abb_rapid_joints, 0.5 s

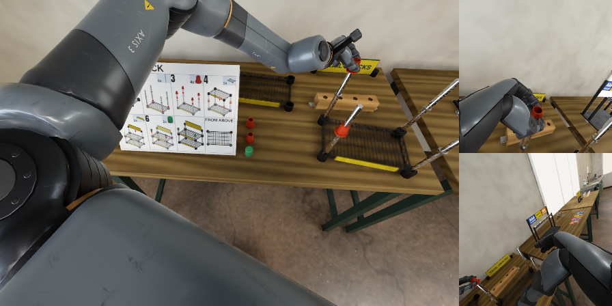R joints -9 41 47 131 -115 76 -114, 466 -344 411, 59 61 -53, 72 -70 0, 96, tips 17 -13 122, 29 106 123, 6 107 125, -18 107 121. L joints 98 38 -122 73 -14 -18 -153, 765 -34 266, 35 -75 -56, -93 -37 -8, 19, tips 17 -28 123, 25 -62 124, 6 -65 124, -14 -42 56. Torso joints 752. Base. Camera 111 32 642, 47 25 -85, 47 -88 0
T_ROB_R: MoveAbsJ [-8.8,41.2,47.1,131.5,-114.7,76.0,-113.8], vmax, fine, tool0;
T_ROB_R: g_MoveTo 96.0;
T_ROB_R: Set_thumb [16.8,-12.7,121.9];
T_ROB_R: Set_index [29.1,106.0,123.5];
T_ROB_R: Set_middle [5.6,107.0,124.6];
T_ROB_R: Set_ring [-18.0,106.8,121.1];
T_ROB_L: MoveAbsJ [97.5,38.4,-122.1,73.1,-13.8,-18.1,-153.4], vmax, fine, tool0;
T_ROB_L: g_MoveTo 18.7;
T_ROB_L: Set_thumb [17.0,-28.0,123.1];
T_ROB_L: Set_index [24.8,-61.6,124.5];
T_ROB_L: Set_middle [5.6,-64.8,124.4];
T_ROB_L: Set_ring [-13.5,-42.5,56.1];
Set_torso [751.8];
Set_base [0.0,0.0,0.0];

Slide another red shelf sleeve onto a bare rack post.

T_ROB_L: MoveAbsJ [87.1,34.5,-117.1,65.2,-23.0,-18.8,-151.1], vmax, fine, tool0;
T_ROB_L: g_MoveTo 4.2;
T_ROB_L: Set_thumb [18.5,-39.9,120.1];
T_ROB_L: Set_index [23.8,-54.5,122.3];
T_ROB_L: Set_middle [5.6,-59.7,122.2];
T_ROB_L: Set_ring [-13.4,-42.3,56.4];
